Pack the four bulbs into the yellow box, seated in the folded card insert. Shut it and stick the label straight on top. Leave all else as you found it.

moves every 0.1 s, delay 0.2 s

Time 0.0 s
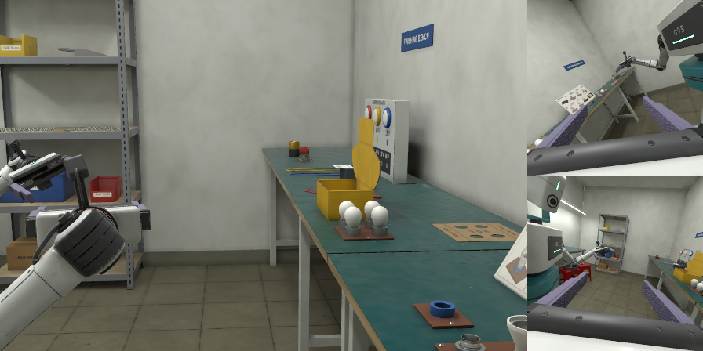C508 R434545470471507595596500529128e396586391 L383552579562507422426538444128e287591601

hold
R500498500 L500498500
R500494500e500494500 L500494500e500494500
R500488500e500488500 L500489500e500488500
R500483500e500483500 L500483500e500483500
R500479500e501480500 L500479500e501480501
R500475500e502477499 L500475500e501478502
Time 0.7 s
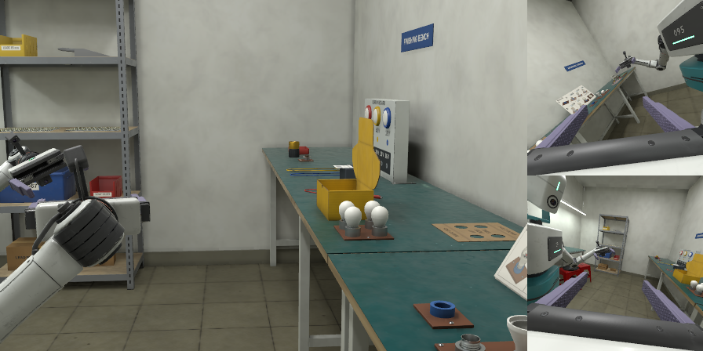C508 R434541470471507595596500529128e396583391 L383549579562507422426538444128e287588601

R500477500e501478499 L500477500e500479501
R500480500e500480500 L500480500e500480500
R500481500e499481501 L500481500e500480499
R500480500e499480501 L500480500e500480499
R500480500e500479500 L500479500e500479500
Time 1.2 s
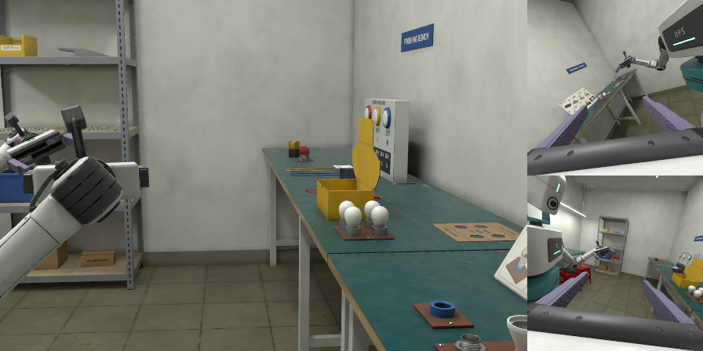C508 R434530470471507595596500529128e397572391 L383537579562507422426538444128e288577602

R500480500e500479500 L500479500e500479500
R500479500e500479500 L500479500e500479500
R500479500e500479500 L500479500e500479500
R500479500e500480500 L500480500e500479500
R500480500e500480500 L500480500e500480500
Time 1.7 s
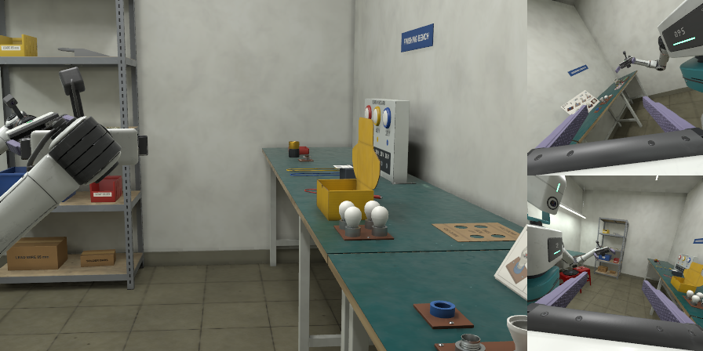C508 R434517470471507595596500529128e397560391 L383525579562507422426538444128e288565602

R500480500e500480500 L500480500e500480500
R500480500e500480500 L500480500e500480500
R500480500e500480500 L500480500e500480500
R500481500e500480500 L500481500e500480500
R500482500e499481500 L500482500e499481499
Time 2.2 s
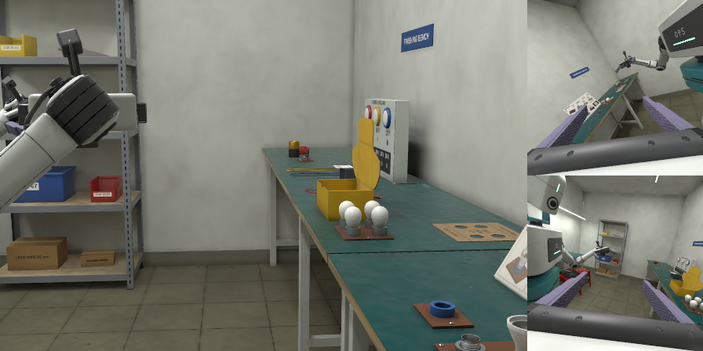C508 R434506470471507595596500529128e397549391 L383514579562507422426538444128e288554602

R500486500e497483501 L500486500e498483497
R500492500e497490501 L500492500e499489497
hold
hold
hold
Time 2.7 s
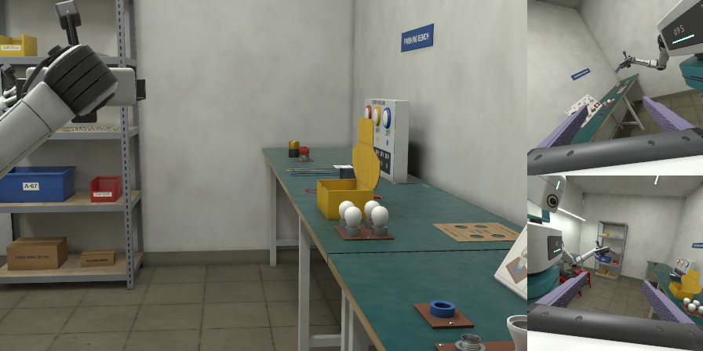C508 R434499470471507595596500529128e396540391 L383507579562507422426538444128e287545601

hold
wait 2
L501499501
L504499502501498499500
L507500504501496499500
L509500506502495498500e497498502
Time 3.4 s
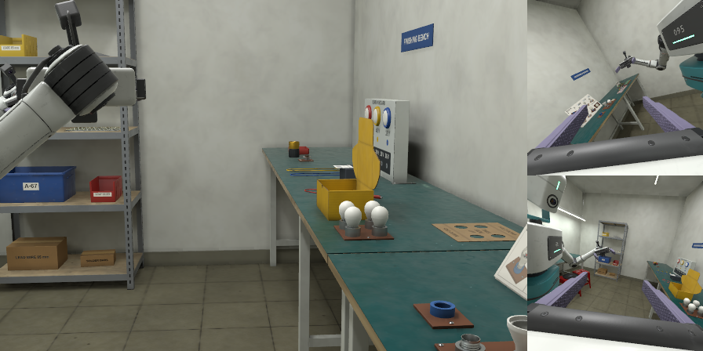C508 R434499470471507595596500529128e396540391 L383506579562507422426538444128e287545601

L512499508503494498500e496496503
L515499511503492497500e497496503
L518498513504490496500e496497502
L519498516505489496500e496496503
L520496519507488495500e496495503
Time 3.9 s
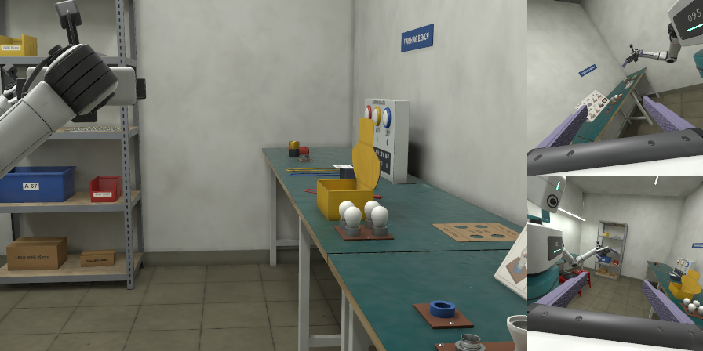C508 R434499470471507595596500529128e396540391 L389506583570507429434543439128e286544602

L521496522508486493500e495495503
L521495524509485492500e493495503
L520493526510484492500e493494504
L519489529511483491500e494494504
L517486531513483489500e494493504
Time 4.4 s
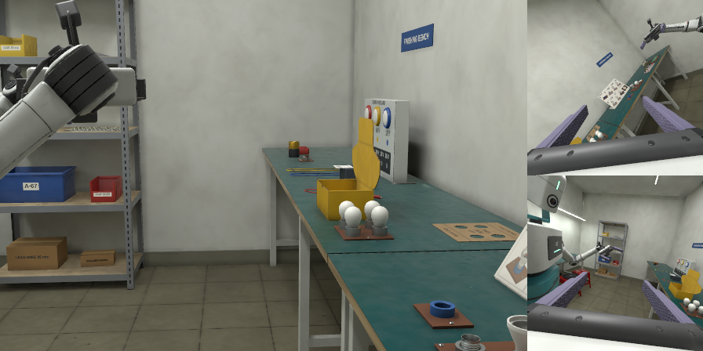C508 R434499470471507595596500529128e396540391 L400504593586507449455558432128e284541604

L514482531515483488500e493492504
L511478530516482487500e492491504
L507473529517482485500e492491504
L502469527519483484500e492491505
L498465523521483483500e492490505
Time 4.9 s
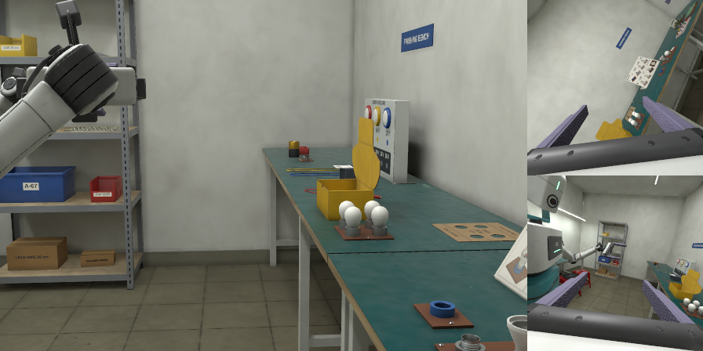C508 R434499470471507595596500529128e396540391 L409496609598496480491581441128e281537606

L493460517523483482500e492489505
L488455509525484481500e492488505
L483451499529485479500
L479448485533486477500
L476448469538487476500
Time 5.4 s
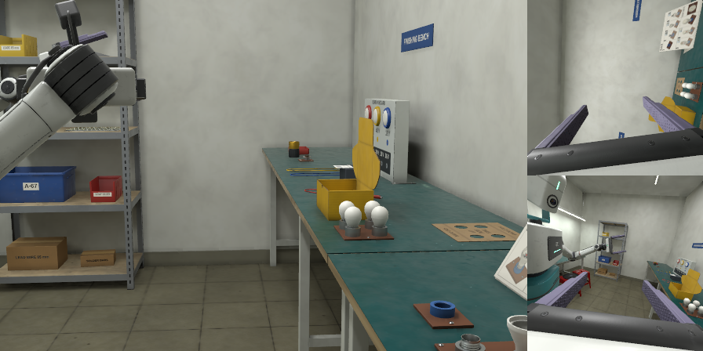C508 R434499470471507595596500529128e396540391 L407476620594467503533593483128e277531609

L476454453542489477500
L479465443543491480500
L484477437542493482500
L488489435542494484500
L491501436542494486500
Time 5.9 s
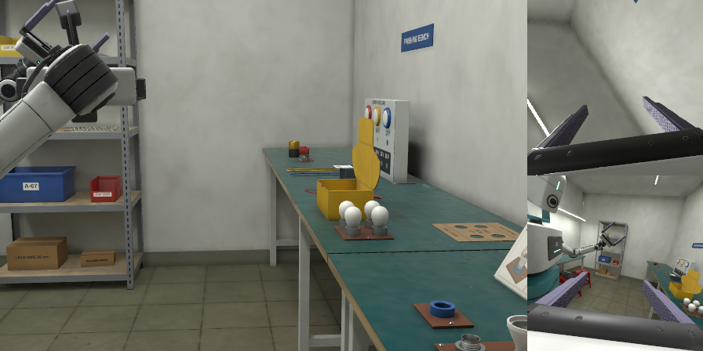C508 R434499470471507595596500529128e396540391 L395451601573434484563557552128e276523612

L493511440542495487500
L495519444542495488500
L497527448542496488500
L497534453541497487500
L497540460541498487500
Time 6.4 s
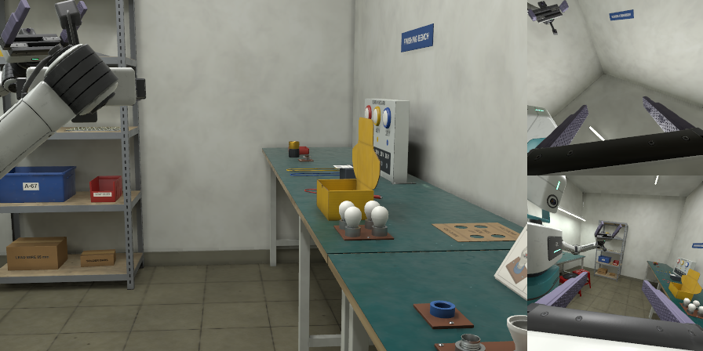C508 R434499470471507595596500529128e396540391 L390452567560446441562484577128e280514616

L496544466541500488500
L495547472542501489500
L494550479541502490500
L492552487541504492500e501479503
L491552495540505494500e503475502
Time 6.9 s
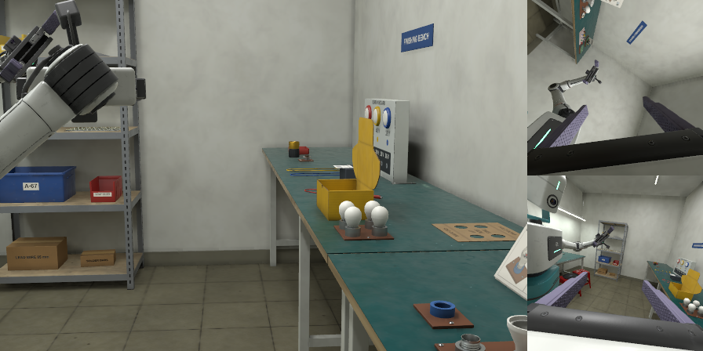C508 R434499470471507595596500529128e396540391 L388474546552490415548422540128e283505619

L491549503540505495500e502477502
L491546512539505496500e503478500
L492542521538504498500e502478500
L494535529536502499500e503479499
L495528535534500499500e500483499
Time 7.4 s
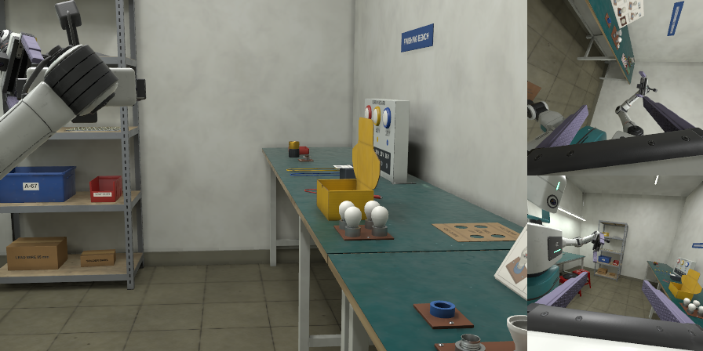C508 R434499470471507595596500529128e396540391 L383501545547546425537412470128e284494619

L496520539533499499500e501481498
L498513542531497499500e499481498
L499507543528496499500e499485498
L499501543525495499500e498485497
L498496541523495499500e498486497
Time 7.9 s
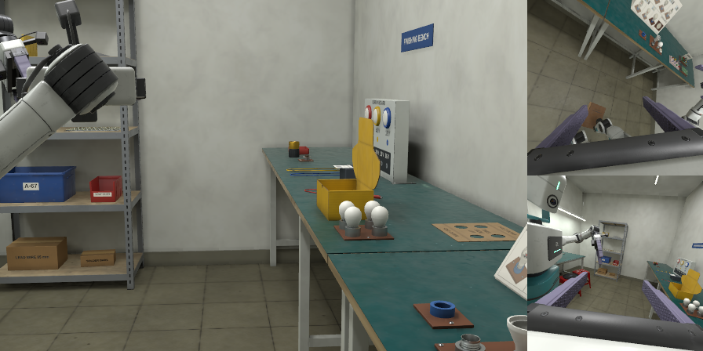C508 R434499470471507595596500529128e396540391 L381515564549581466536447423128e284483619

L498492538522495498500e498488497
L498490535519494498500e498489497
L498488531516494498500e498490497
L498488526514495498500e497492498
L497489521512496499500e499493498
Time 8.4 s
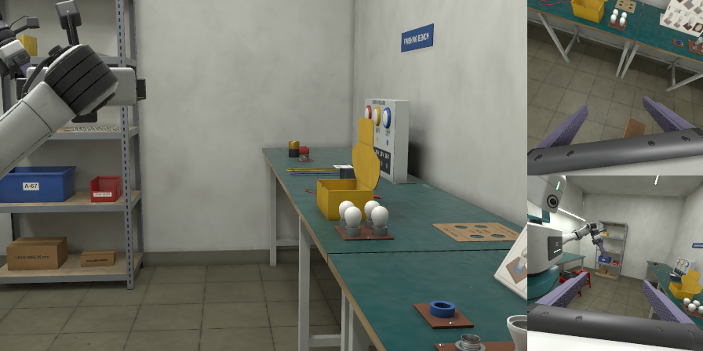C508 R434499470471507595596500529128e396540391 L380512586552585507543481412128e282477617

L497490518510496499500e499494498
L499491513507497499500e499495499
L499494509505498499500
L499497505
hold
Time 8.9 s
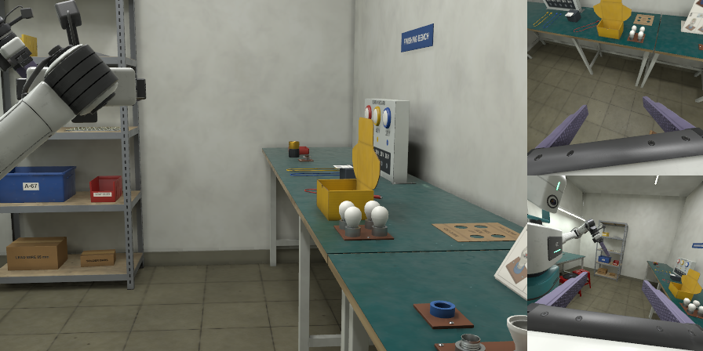C508 R434499470471507595596500529128e396540391 L379507597553580528549498413128e281473616

hold
R500500501500500500462
R498500507498499501500
R495500516495498502460
R490501528491496504500
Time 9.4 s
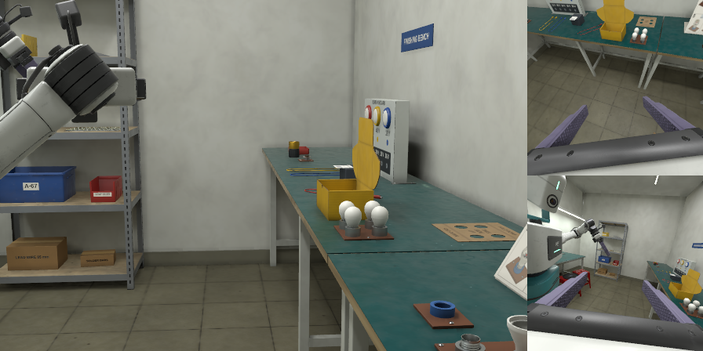C508 R434499470471507595596500530128e396540391 L378506598553579530550500413128e281473616

R487501538487494506500
R486500544485494506460
R486500544485495506460
R488502534487498504471
R491502523490500502500e513461496
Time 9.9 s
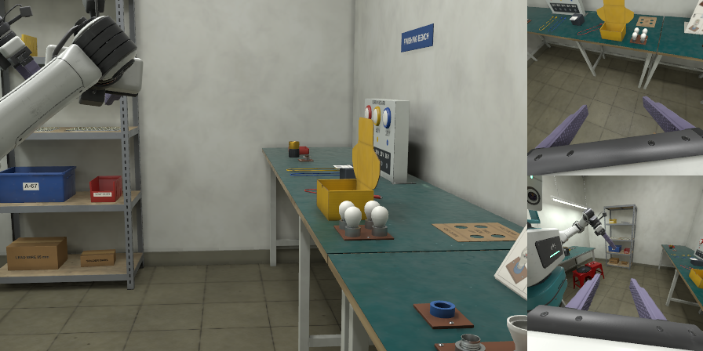C508 R428499489460524588591516537059e405527389 L379506598553579531550500413128e281473616

R492502519491501501500e510468498
R492502519490501501500e515482509
R492503520488502500500e520500520
R491504522487503500500e525508531
R491505522486504499500e525505533
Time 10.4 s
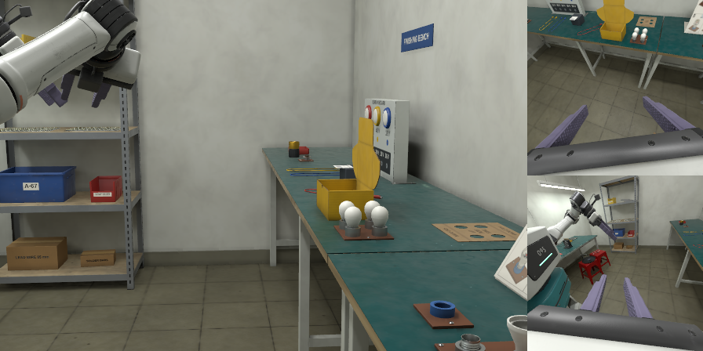C508 R423501501458541581590527533040e415508389 L378506598553579531550500413128e281473616

R493505521485506498500e523497531
R496506518485509497500
R499507514486511496500 L500500500
R501507510487512496500
R502507508487513495500
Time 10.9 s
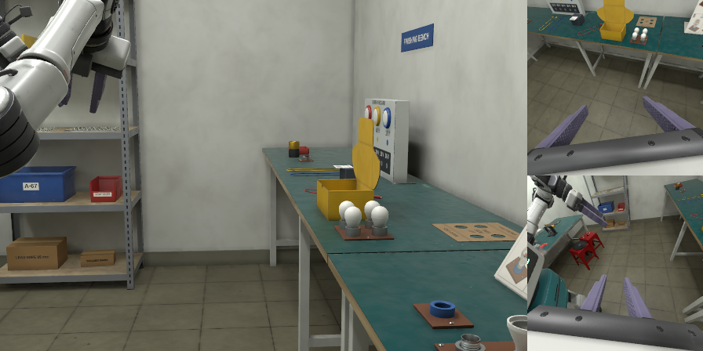C508 R419504512469563571594531514040e428508405 L378506598553579531550500413128e281473616

R506507506489514495500
R509505503491515495500
R513504499492516495500
R514503498493516494500
R515503497494516494500
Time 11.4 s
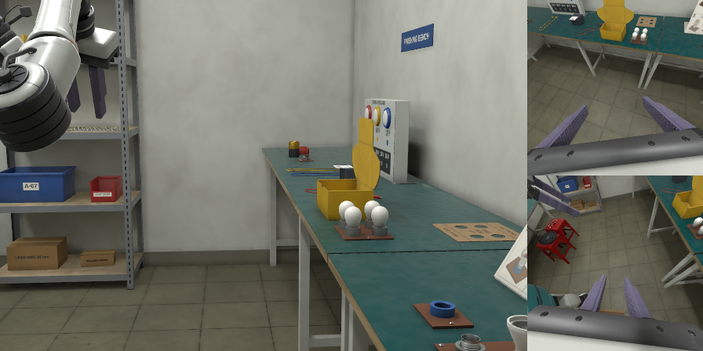C508 R422507515493579561596522483040e434502416 L379506598553579530550500413128e281473616

R516502496495517494500
R517500493497517494500
R519498490498517494500
R520497488499517494500
R521496488500518494500
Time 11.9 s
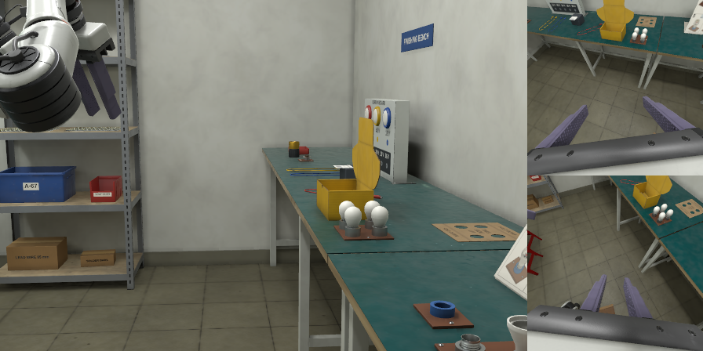C508 R431508513520584551588509452040e435497420 L379506598553579530550500413128e281473616

R520495488501517494500
R519495488501516495500e499493495
R516496490501513496500e498491494
R511498493500509497500e498490494
R505499496500505498500e499494499
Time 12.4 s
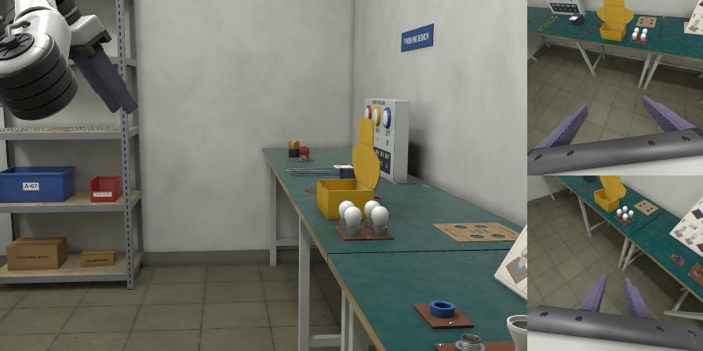C508 R441506507541580543571502429040e435493419 L379506598553579530550500413128e281473616

hold
R500500500
hold
hold
Re498494496
Re495486490
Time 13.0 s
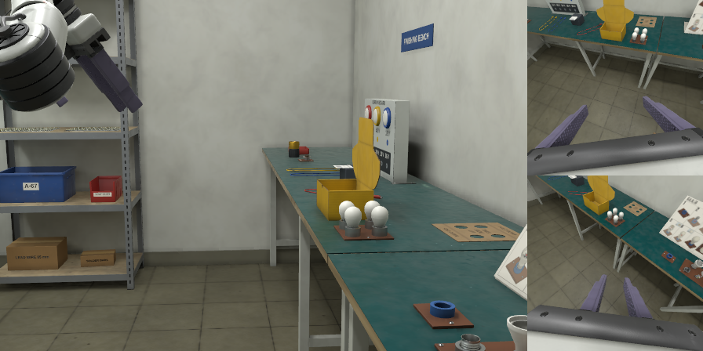C508 R444505505547579539564500423040e435490417 L379506598553579530550500413128e281473616

Re493481487
Re493482489
Re493483489
Re492482490
Re492483491
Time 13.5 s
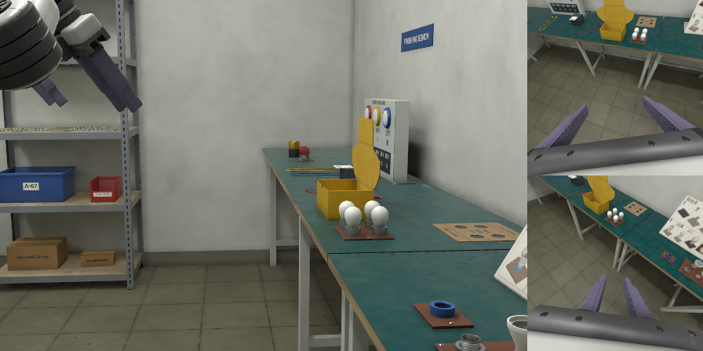C508 R444505505547579539564500423040e432483413 L379506598553579530550500413128e281473616

R500500500e492484492
Re492485492
Re491484493
hold
hold
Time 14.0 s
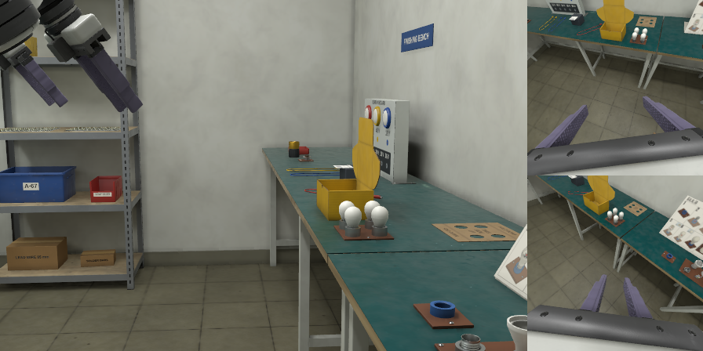C508 R444506505547579539564500423040e428474408 L379506598553579530550500413128e281473616

hold
Re499498498
B502500500
B507500500
B513500500
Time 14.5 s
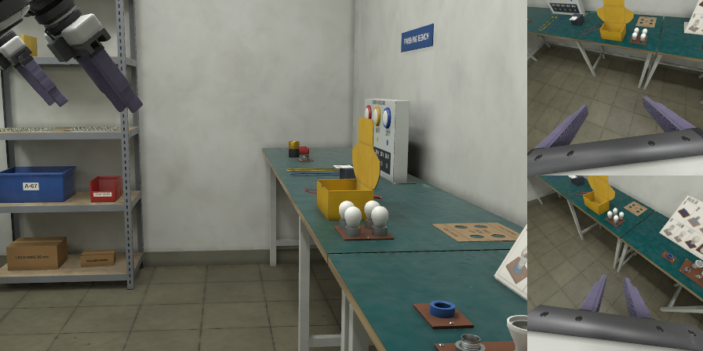C508 R444506505547579540564500423040e426472407 L379506598553579530550500413128e281473616

B519500500
B525500500
B531500500
B537500501
B542500501
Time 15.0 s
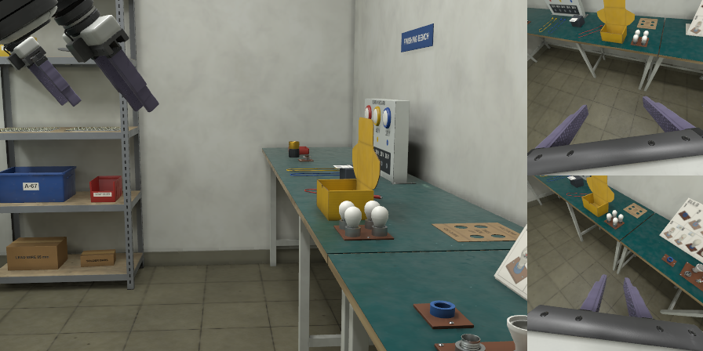C508 R452505510547579540564500423040e433471411 L386506604554579530550500413128e287473621

B547500500
B551500500
B556500501
B560500501
B563500500
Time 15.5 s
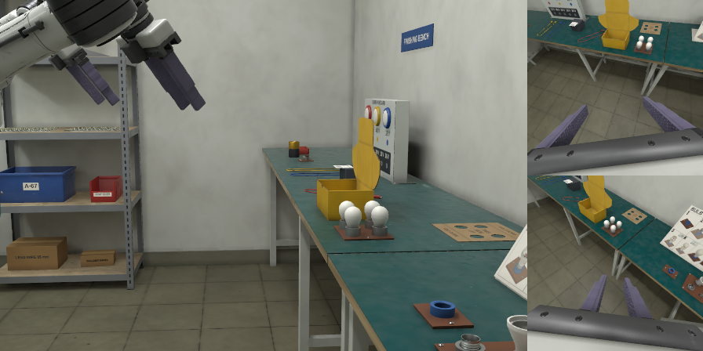C508 R472506525547579540564500423040e452471425 L407506618553579531550500413128e307473634

B565500500
B568500501
B570500501
B572500500
B573500500
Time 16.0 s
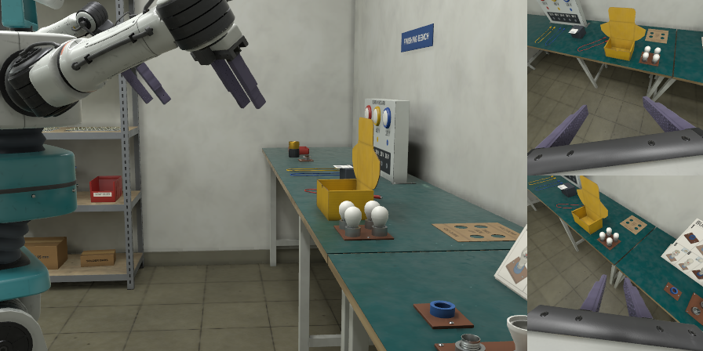C508 R501505546547579540565500424040e481471445 L436506639553579531550500414128e335473654

B573500501
B573500501
B572500501
B571500500
B570500500
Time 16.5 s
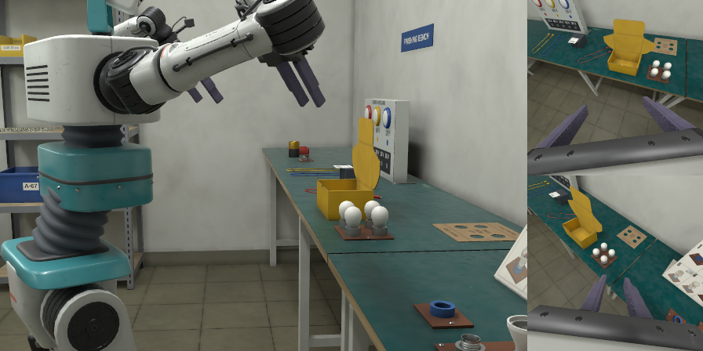C508 R534506569547579540565500424040e514471468 L468506662553579531550500414128e367473677

B568500501
B565500501
B562500501
B558500500
B554500500
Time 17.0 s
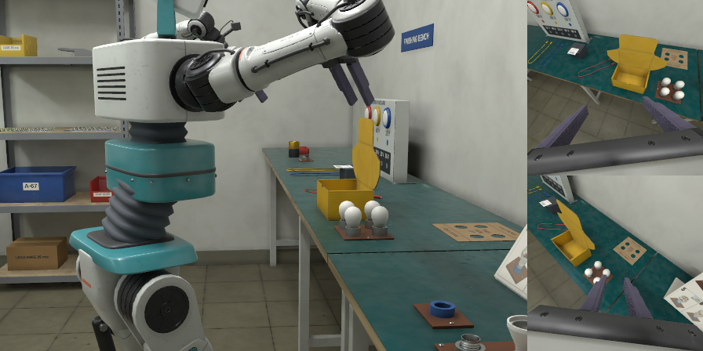C508 R564506591547579540565500424040e545471490 L498506684553579531551500414128e398473698

B550500500
B545500501
B540500501
B534500500
B529500500
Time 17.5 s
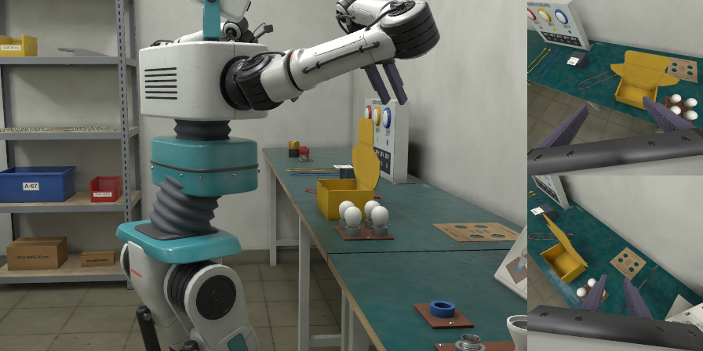C508 R587506607547579540565500424040e568471507 L521506700553579531551500414128e421473715

B523500500
B517500500
B511500500
hold
B501500497
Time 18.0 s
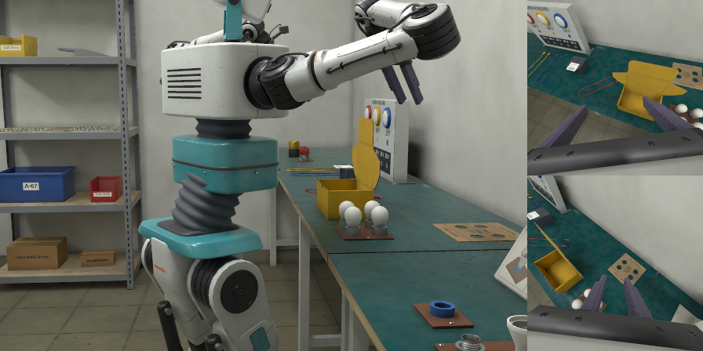C508 R598506615547579540565500424040e580471516 L532506707553579531551500414128e433473724

B500500491
B501500483
B501500475
R501500499 L501500500 B502500468
B502500461
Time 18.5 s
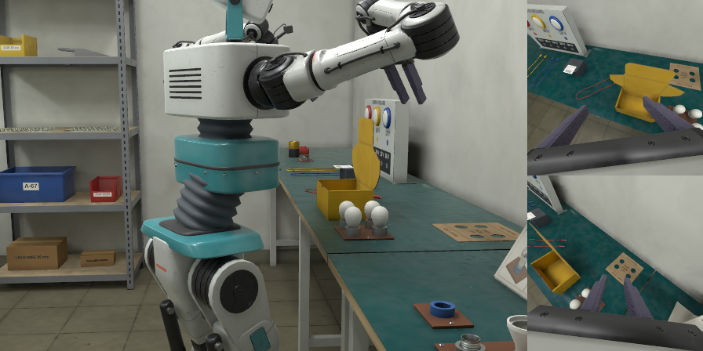C508 R599506610548579538562500422040e580471514 L536506705554579529548500412128e438473725

R500500499 L501500499 B502500454
B502500448
B502500442
B502500437
B502500432
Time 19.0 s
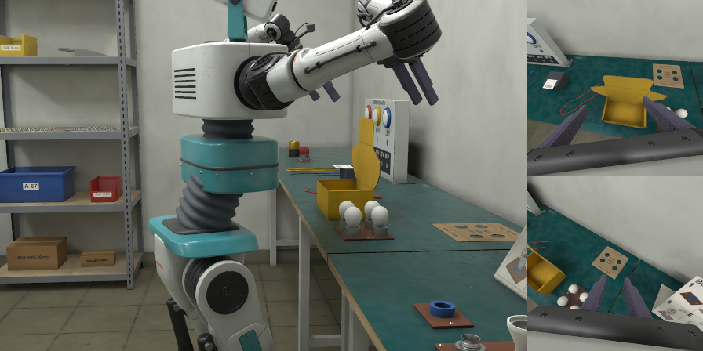C508 R601506589554579530548500412040e566472498 L555506693558579519532500405128e460473729

R500500499 B502500428
B503500424
L500500499 B503500421
B503500419
B503500418
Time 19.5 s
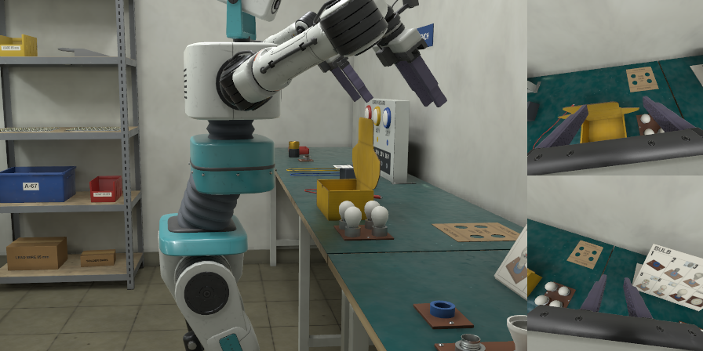C508 R596506558559579516526500403040e539472477 L577506671561579505509500400128e496473728

B503499417
B503499417
B503500417
B502500419
B502500421
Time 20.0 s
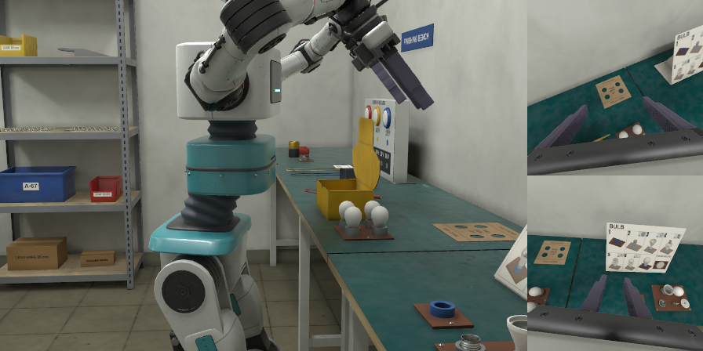C508 R579506519561579495492500400040e501472463 L599506631559579484474500403128e538473714

B503500424
B503500427
B502500432
B502500436
B502500441
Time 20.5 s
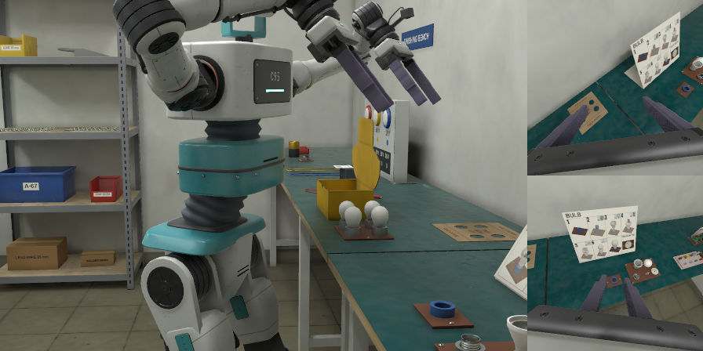C508 R554506492557579478463500407040e462472461 L605506594552579468448500415128e572473690

B502500447
L501500501 B502500454
R501500501 B502500461
B501500468
B501500475
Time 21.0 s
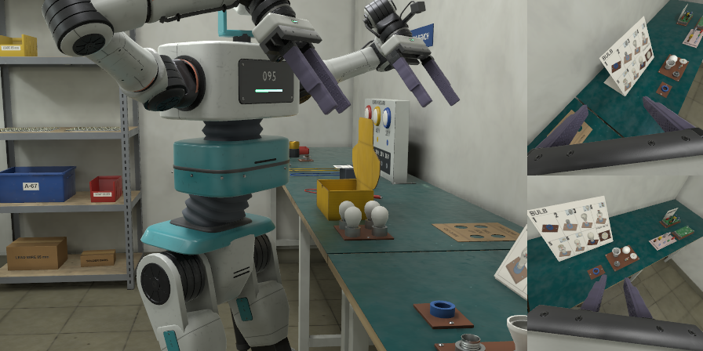C508 R532506478552579466445500416040e435472466 L603506567545579458431500427128e591473667

B500500482
R501500500 L500500501 B500500490
hold
hold
hold
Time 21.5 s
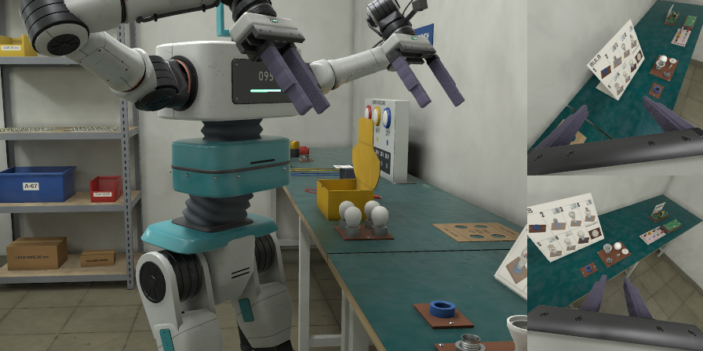C508 R524506474549579463439500421040e425472470 L601506558541579455426500432128e597473657

L500500500
hold
hold
L504504506501499501497
L509509513502498502494
L516515523503496504500
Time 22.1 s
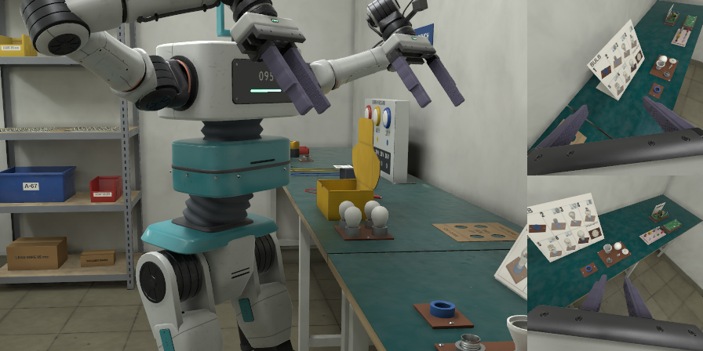C508 R524506474549579463439500421040e425471470 L601506559541579455426500432128e597473658

L521520532504494506500
L524524537505493507497
L526526539505493507494
L526526540506492507500
L526525540506492507497
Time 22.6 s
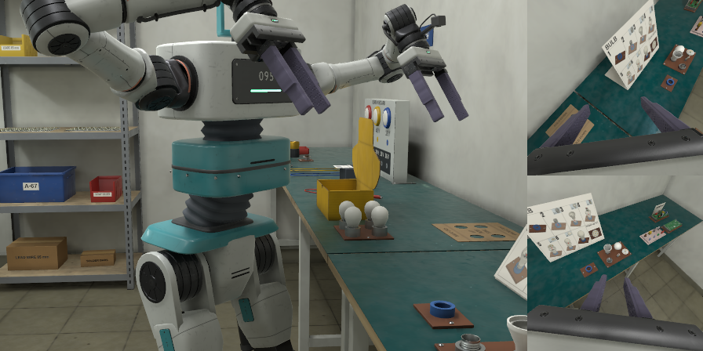C508 R524506474549579463439500420040e425472470 L612516574537586464433498425116e594481668

L526525539505493507500
L526526539505493506497
L526525539506492506500
L525525539506492507500
L525525539506493507500
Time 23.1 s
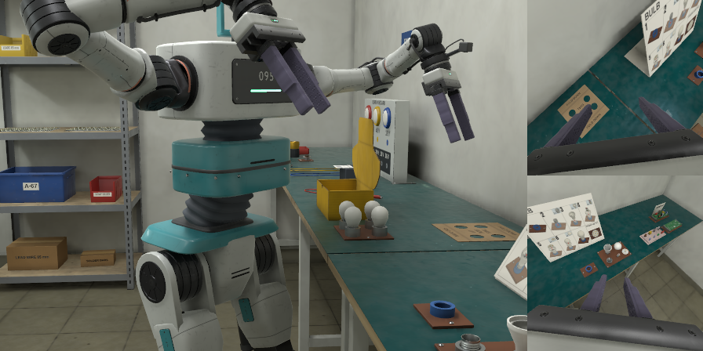C508 R524506474549579463439500420040e425472470 L626530596529593477445497417110e587490679

L525526539506493507500
L524529536505494507500
L522533531505495507497
L520538527505497508497
L519541523505499508497
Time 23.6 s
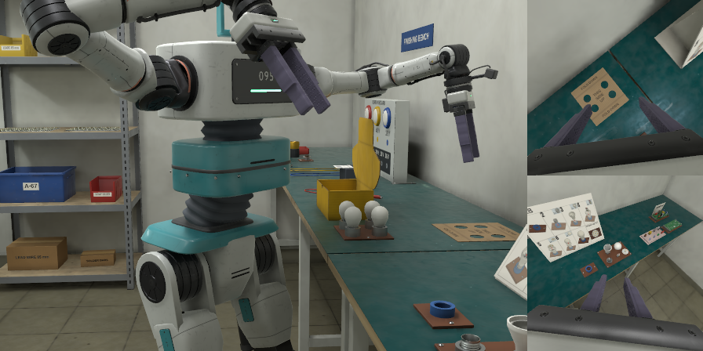C508 R524506474549579463439500420040e425472470 L639545616517598490456499410110e584493683

L517544520505500508497
Re500500500 L515545518504500507500e512498485
L511546513503500505500
L508544508502500503500
L503543504
